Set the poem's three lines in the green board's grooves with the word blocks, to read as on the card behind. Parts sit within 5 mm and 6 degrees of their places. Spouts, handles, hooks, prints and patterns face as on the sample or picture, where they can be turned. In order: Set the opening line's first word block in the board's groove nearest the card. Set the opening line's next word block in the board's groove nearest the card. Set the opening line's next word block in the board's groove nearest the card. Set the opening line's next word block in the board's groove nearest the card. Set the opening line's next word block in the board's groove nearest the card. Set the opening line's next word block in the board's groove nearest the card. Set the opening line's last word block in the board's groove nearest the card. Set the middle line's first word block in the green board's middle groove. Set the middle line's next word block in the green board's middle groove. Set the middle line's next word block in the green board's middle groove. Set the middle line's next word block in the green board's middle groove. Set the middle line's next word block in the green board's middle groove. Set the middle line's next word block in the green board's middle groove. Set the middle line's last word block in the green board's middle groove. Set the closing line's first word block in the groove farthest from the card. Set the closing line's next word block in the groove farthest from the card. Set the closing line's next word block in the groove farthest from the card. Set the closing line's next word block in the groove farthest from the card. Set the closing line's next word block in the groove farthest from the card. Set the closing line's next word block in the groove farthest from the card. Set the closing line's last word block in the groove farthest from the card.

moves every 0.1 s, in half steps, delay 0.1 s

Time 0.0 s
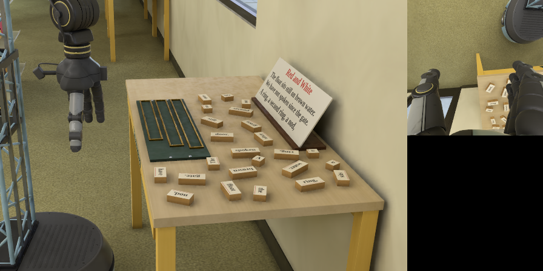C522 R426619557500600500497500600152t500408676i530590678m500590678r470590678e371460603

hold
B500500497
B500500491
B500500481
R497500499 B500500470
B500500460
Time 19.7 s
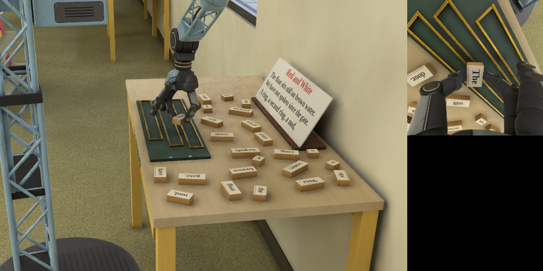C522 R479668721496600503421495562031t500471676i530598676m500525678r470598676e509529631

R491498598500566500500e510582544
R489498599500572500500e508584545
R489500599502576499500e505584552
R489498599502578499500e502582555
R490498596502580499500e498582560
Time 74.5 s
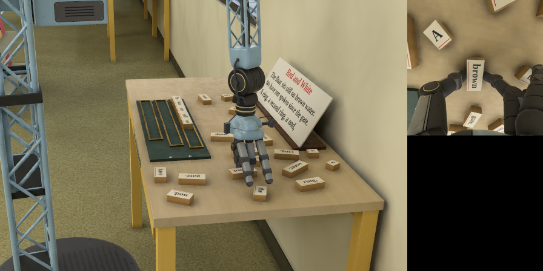C522 R531679630502600496531495405031t500471676i530619662m500525678r470619662e509497648

R499486503i500492506r500492506
R497476506500496500500i500492506r500492506
R490472515500492500500i500492505r500492505
R479468536500482500500
R467468561500468500500
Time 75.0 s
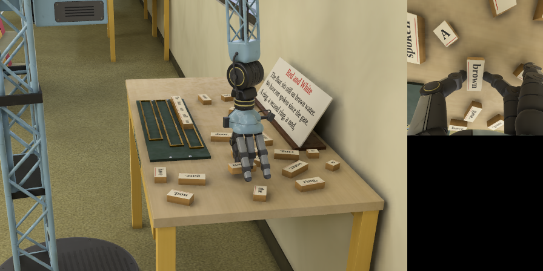C522 R529673633502600496536495407031t500471676i530606671m500525678r470606671e508491650

R452476589500454500500i500495503r500495503
R442484608500444500500i500494503r500494503
R435490621501438502500
R434492622499436503500
R434494622499436503500t500509497i500497501r500496501
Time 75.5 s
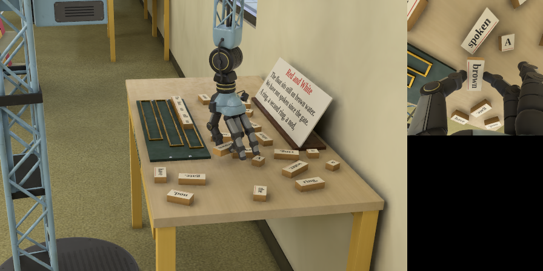C522 R517669657504600497572495431031t500471676i530599674m500525678r470600674e507485659

R432494623500436500500i500496501r500496502
R434494622500434500500
R434498622501434502500
R435500621501436502500
R439502614501442502500
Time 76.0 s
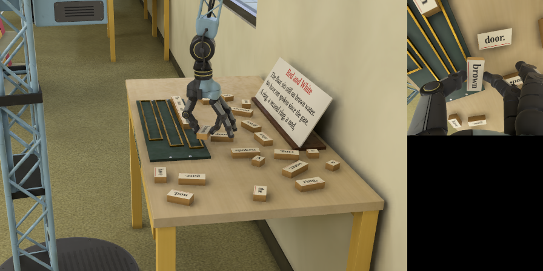C522 R498668691505600499599495488031t500472676i530595676m500526678r470596676e506483692

R447502596501450502500
R458502575500460500500
R474500545500476500500
R487500523501488502500
R496500509
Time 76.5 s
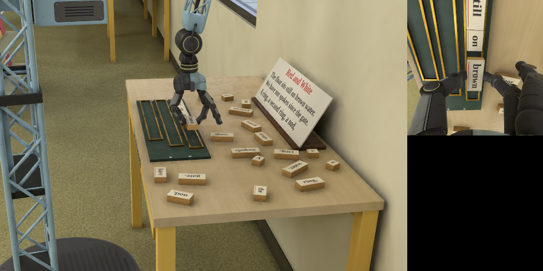C522 R489668708504600500598496518031t500472676i530595676m500526678r470595676e501484712

hold
hold
hold
hold
hold
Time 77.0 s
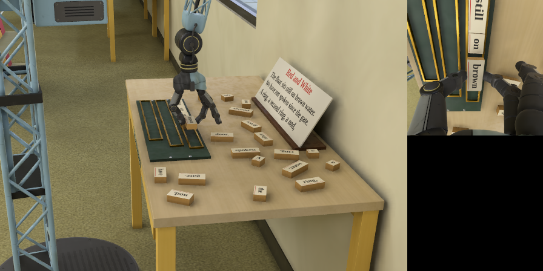C522 R489668709504600501598496519031t500472676i530595676m500526678r470595676e501484712

R501498497
R500498496
R500500496
hold
R500500500499500498500
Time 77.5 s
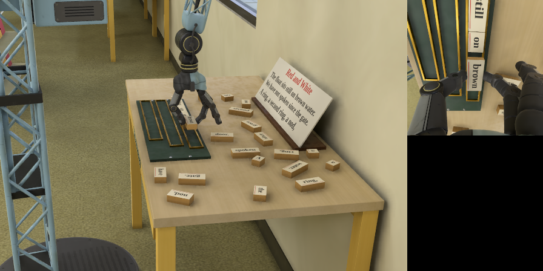C522 R489668708504600501598496518031t500472676i530595676m500526678r470595676e502484711

hold
R499502503
R499510503502500499500
R498518505
R498522505
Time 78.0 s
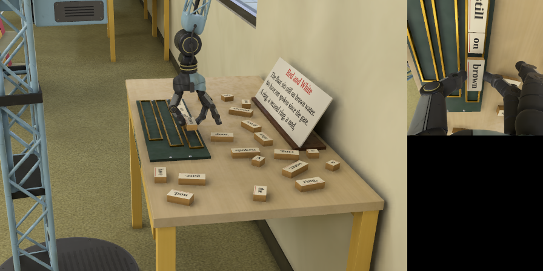C522 R489670709505600501598495518031t500472676i530595676m500526678r470595676e502487712

R499522507
R498520505
R498516505
R499512503
R501512502
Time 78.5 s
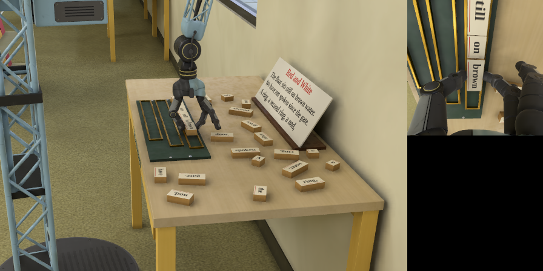C522 R488675710505600501598495518031t500472676i530595676m500526678r470595676e503491713

R500510500
R500506500
R500502500
hold
hold
Rt500504499m500493498
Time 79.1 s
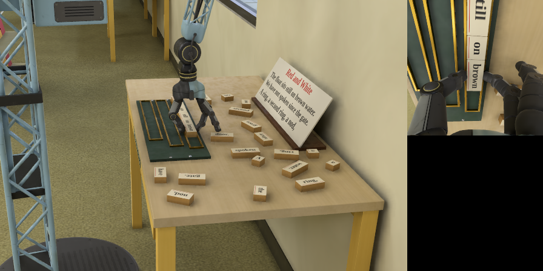C522 R488676710505600501598495518033t500471676i530595676m500527678r470595676e504493714

Rt500501500m500499500
Rt500499500m500501500
hold
Rt500499500m500501500
Rt500499500i500502499m500501500r500502499
Rt500497500m500503500
Rm500502500
Rt500497500
Rt500499500
R500496500i500507497r500507497
R500490500t500501500i500512494r500513493
R500482500i500514492r500515491
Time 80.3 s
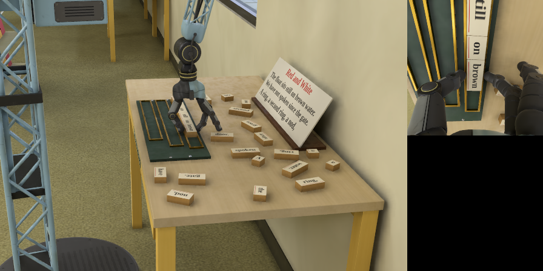C522 R489676710505600501598495518040t500467676i530603672m500530678r470604672e504492714

R501474497i500515490r500516489
R509468491500502500500i500513491r500512491
R522466481500506500500i500511492r500509492
R540472465501514502500i500508494r500505496
R564480445501522502500r500503497
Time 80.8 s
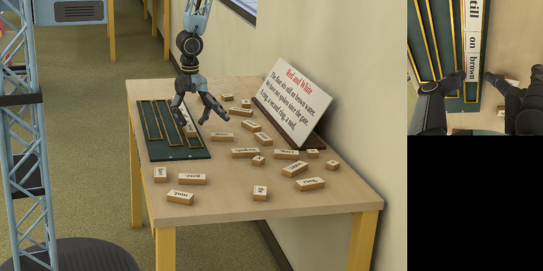C522 R491669708505600501599495516039t500468676i530621660m500530678r470618663e502486711

R586488427500528500500i500502498
R599492418500532500500r500505496
R605492412500532500500i500501499r500503497
R606494409500534500500i500504497
R606496409500534500500r500505496
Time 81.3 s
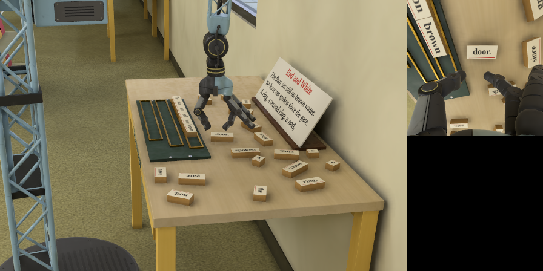C522 R514666688505600500599495490039t500468676i530622659m500530678r470618663e505481690

R606498409500534500500i500501498r500504497
R606500409499534498500
R605502408499534498500r500505496
R604506410499534498500i500501500r500504496
R606512409500534500500i500500501
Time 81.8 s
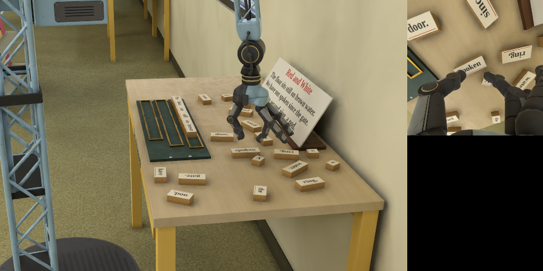C522 R541666665504600499592496460039t500468676i530624657m500530678r470622659e508484672

R605516412500534500500i500500501r500503497
R601518414499532498500r500503497
R590516422498530496500
R575512437499524498500i500501499
R553508456499516498500
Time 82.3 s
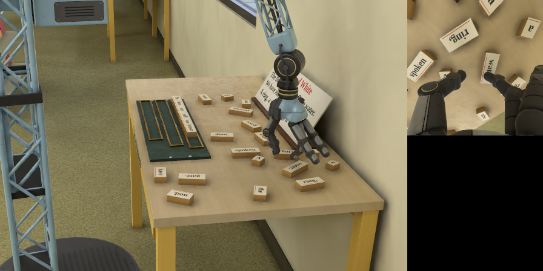C522 R566670643503600498576496436039t500468676i530623658m500530678r470621661e512498664

R530504475499510498500r500503497
R511500492
R504500498
Rr500503497
hold
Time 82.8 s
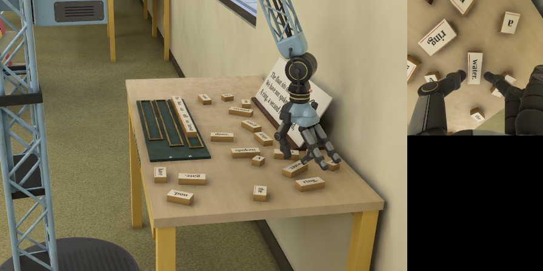C522 R572671638503600497572496431039t500468676i530623658m500530678r470619662e513503662

Rr500503497
Rr500503497
Rr500503497
R498500505
Rr500505496
hold
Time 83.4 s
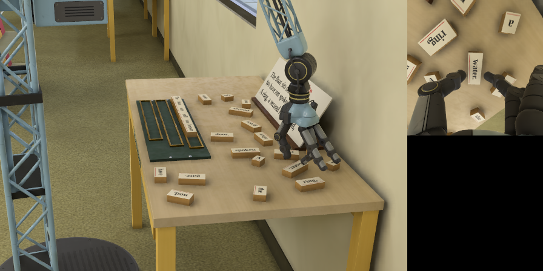C522 R572671639503600497572496431039t500468676i530623658m500530678r470616664e513503662

hold
R501508497t500499500m500502500r500505496
R503518496t500496500m500504500r500505496
R503530496
R502532499
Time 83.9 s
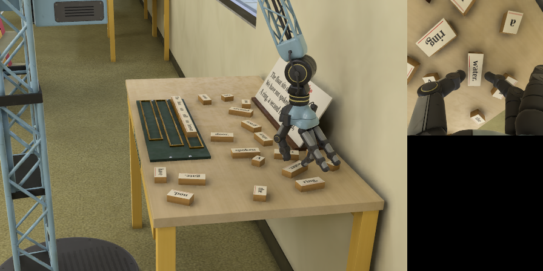C522 R572674638503600497572496431045t500465676i530623658m500533678r470623658e514506662

R500528500r500502498
R500520500
hold
hold
hold
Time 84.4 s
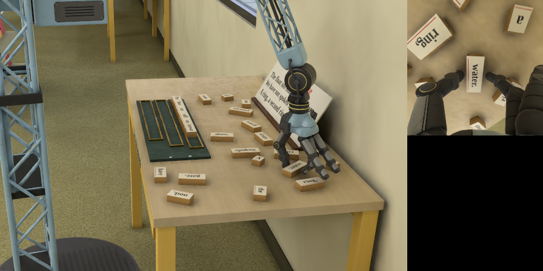C522 R572678638503600497572496431047t500464676i530623658m500534678r470623659e514510661

hold
Rt500502500m500498500r500502498
Rt500505500m500494500
hold
Rt500505500m500494500
Rt500505500m500494500
Rt500505500m500494500
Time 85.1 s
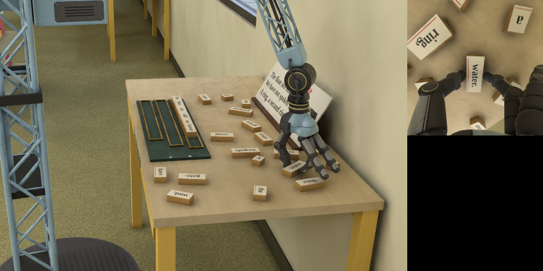C522 R572678638503600497572496431033t500470676i530623658m500526679r470622659e514510661

Rt500501500m500498499
Rt500504499i500500499m500493498r500501499
Rt500507498i500496503m500488496r500497502
Rt500509497i500492506m500486495r500493505
Ri500493506r500492506
R500494500t500510497i500495503m500486495r500495504
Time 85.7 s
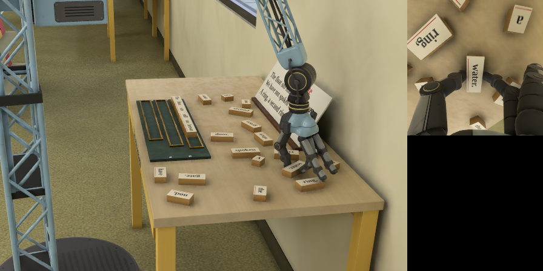C522 R572678638503600497572496431031t500471676i530612668m500525678r470611668e514510661

R500486500i500498502m500486496r500498501
R493476504500498500500i500497502r500499500
R484470509500496500500i500493504
R464466522500488500500
R438470538500478500500
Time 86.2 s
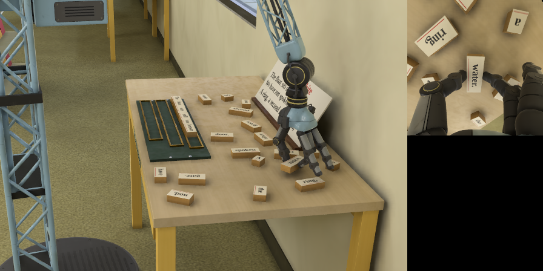C522 R570674639504600497574495433031t500471676i530605671m500525678r470603673e513506662

R411476554500470500500i500496502r500505497
R391484568501464502500i500495502
R379490574501460502500
R375492576501458502500i500496502
R373494577501458502500i500496502
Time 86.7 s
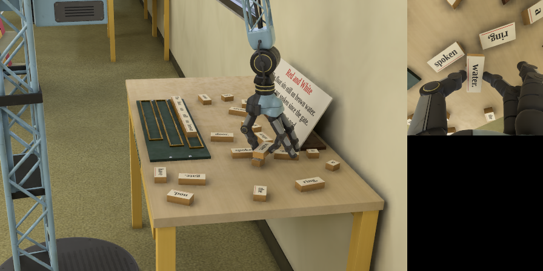C522 R542669657505600498592495461031t500471676i530598675m500525678r470608671e509488665

R375494576501458502500
R375496576499458503500
R377498575499458503500
R377500575501458502500
R384502571501460502500
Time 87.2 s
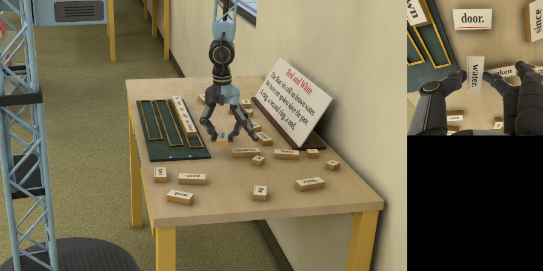C522 R510668677505600500600495498031t500471676i530595676m500525678r470608670e507483676

R402502559501468502500
R424502548500474500500
R452500528500484500500
R474500514501492502500
R491500505
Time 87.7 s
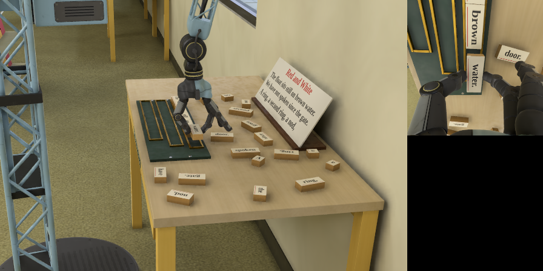C522 R493668687505600501598495518031t500471676i530595676m500525678r470608670e507485689

hold
hold
hold
hold
R502500499
R501500497
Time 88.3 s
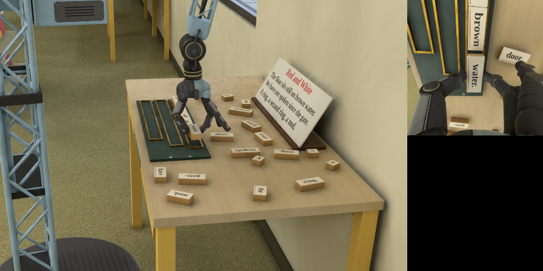C522 R493668687504600501598495518031t500471676i530595676m500525678r470608670e507485688

hold
hold
hold
R498504501
R499510503
R500514504
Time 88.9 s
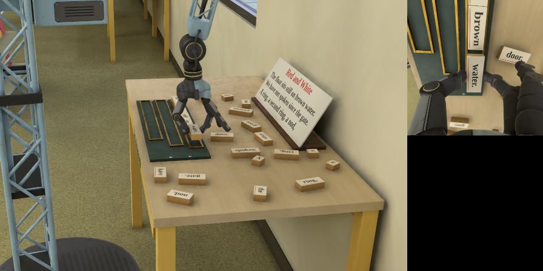C522 R493669687504600501598496518031t500471676i530595676m500525678r470608670e507486688

R500514504
R499514507
R498512508
R499510507
R499510503
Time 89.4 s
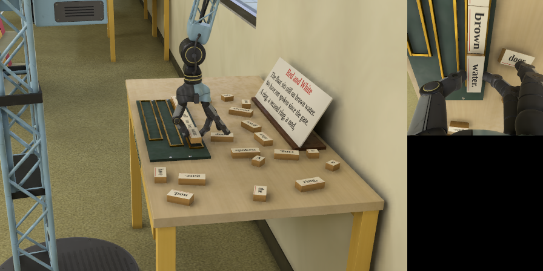C522 R493672688504600501598496518031t500471676i530595676m500525678r470608670e508489690

R500512500
R499514503
R499514503
R498512501
hold
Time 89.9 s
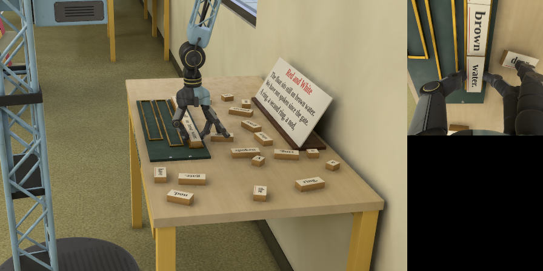C522 R492676689504600501598496518031t500471676i530595676m500525678r470608670e510493690

R501502502
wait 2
Rt500505499m500493498
Rt500501500m500499500
Rt500499500m500501500
R500500500
Rt500499500m500501500
Rt500499500
Rt500497500m500502500
hold
Ri500502499r500501499
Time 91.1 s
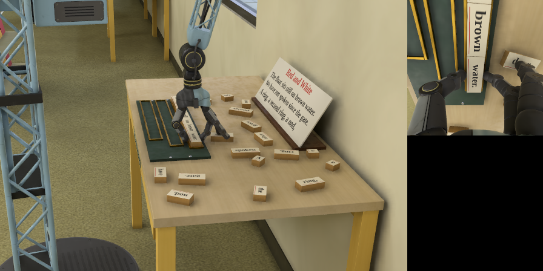C522 R492676689504600501598496518038t500467676i530595676m500529679r470608670e510493690

Rt500500499i500516492m500502500r500508494
R500496500t500501500i500520488r500511492
R500490500i500520487r500510492
R500482500i500511491r500506495
R500474500i500510492r500507494
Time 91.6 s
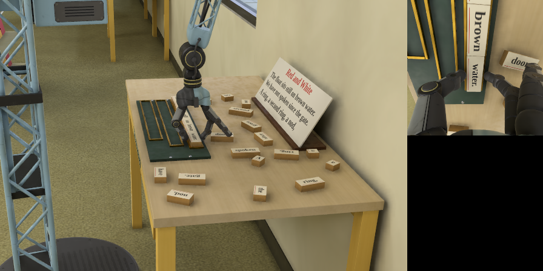C522 R493674689504600501598495518040t500468676i530616665m500530679r470616664e509491690

R501470511i500509492r500508493
R506468528i500508493r500507494
R515474558498498501500i500505496
R524480587498494501500i500504496
R532488615500488500500i500502498
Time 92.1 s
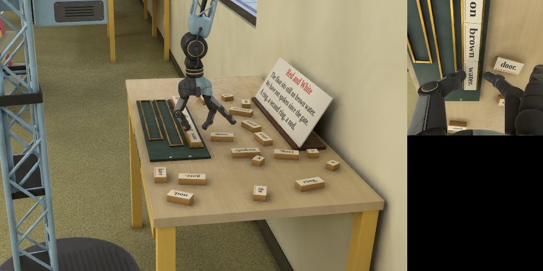C522 R495667699504600501598496520040t500468676i530624658m500530679r470624657e504483700

R536492631500484500500
R538492639500478500500
R539492640500470500500
R537496641500464500500
R537498641500458500500
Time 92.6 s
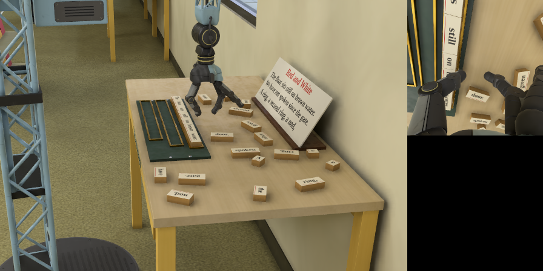C522 R504666730503600502593496538040t500468676i530625657m500530679r470624657e495481723

R537498641500450500500
R538498639502444499500
R538502639502438499500
R538506639502432499500
R539510640502426499500
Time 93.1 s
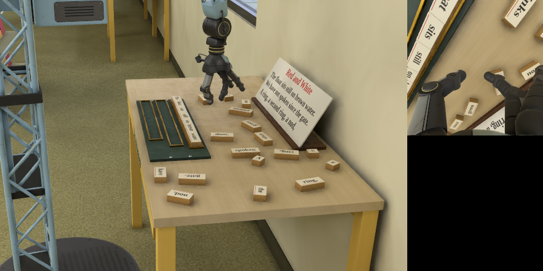C522 R514666770502600503559497581040t500468676i530625657m500530679r470624657e486487744

R541512639502420499500
R539514636502414499500
R538516634502410499500
R535516620502414499500
R528512599502426499500
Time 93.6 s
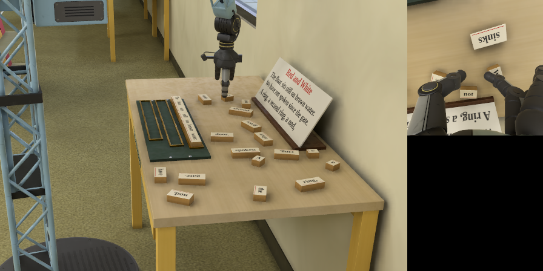C522 R523669802499600503494497600040t500468676i530625657m500530679r470624657e488501747

R520506567504448498500
R511502537504470498500
R504502516502488499500
hold
hold
